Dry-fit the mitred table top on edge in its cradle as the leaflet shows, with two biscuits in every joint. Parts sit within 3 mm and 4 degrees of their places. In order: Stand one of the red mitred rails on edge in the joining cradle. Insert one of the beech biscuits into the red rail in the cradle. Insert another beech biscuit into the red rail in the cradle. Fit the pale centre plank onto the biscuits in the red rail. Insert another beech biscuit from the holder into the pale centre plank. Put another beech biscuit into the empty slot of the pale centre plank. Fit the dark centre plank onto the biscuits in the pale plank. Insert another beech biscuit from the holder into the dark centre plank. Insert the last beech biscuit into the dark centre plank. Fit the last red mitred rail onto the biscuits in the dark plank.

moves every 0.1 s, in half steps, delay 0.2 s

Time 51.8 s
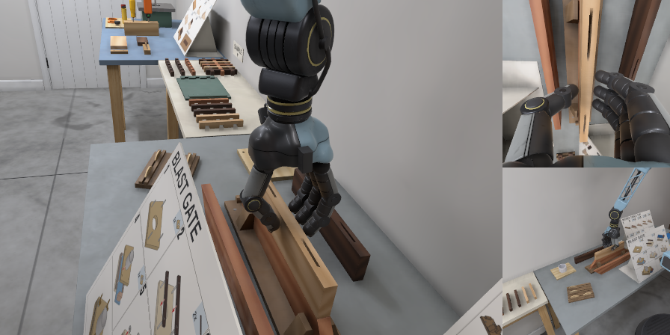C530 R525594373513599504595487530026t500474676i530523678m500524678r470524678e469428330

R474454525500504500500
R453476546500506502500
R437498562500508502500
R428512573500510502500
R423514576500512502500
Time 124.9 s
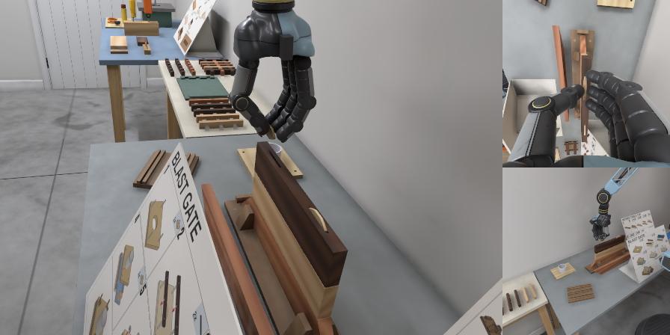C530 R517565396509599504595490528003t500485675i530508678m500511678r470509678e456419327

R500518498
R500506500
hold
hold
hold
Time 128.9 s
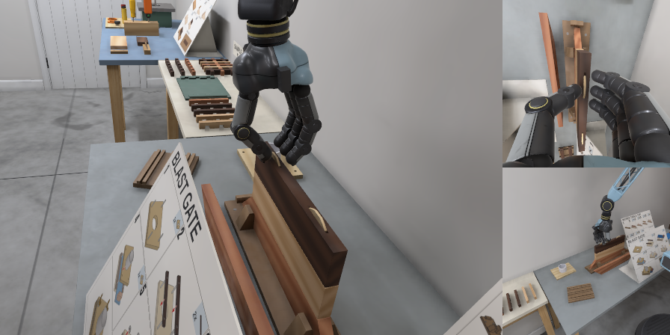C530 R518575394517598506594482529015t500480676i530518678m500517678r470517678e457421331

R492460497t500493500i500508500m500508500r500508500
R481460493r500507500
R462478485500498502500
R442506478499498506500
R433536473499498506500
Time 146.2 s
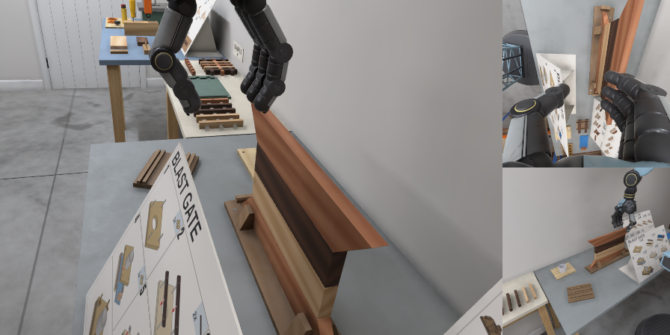C530 R497543367513599503595486529059t500458676i530540678m500540678r470541678e420402305

hold
hold
hold
hold
hold
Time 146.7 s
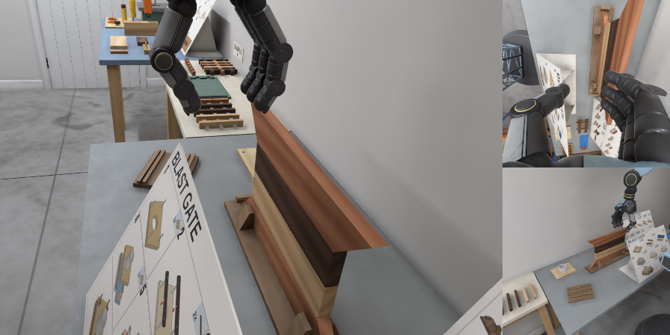C530 R497543367513599503595486529059t500458676i530540678m500540678r470541678e420402305

done
